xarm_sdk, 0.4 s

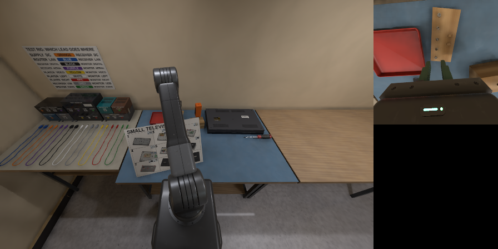R 722 98 73, 0 0 -100, 3 -100 0, 25. Base. Head 0 45. Camera -86 1 757, 71 0 -71, 0 -100 0
arm.set_servo_cartesian([721.6, 97.5, 72.9, -179.8, 0.0, 1.6])
arm.set_gripper_position(195)
base.move(0.0, 0.0, 0.0)
head.move(0.1, 45.0)

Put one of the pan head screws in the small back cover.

arm.set_servo_cartesian([722.4, 97.2, 55.6, -179.9, 0.0, 1.6])
base.move(0.0, -0.2, 0.0)
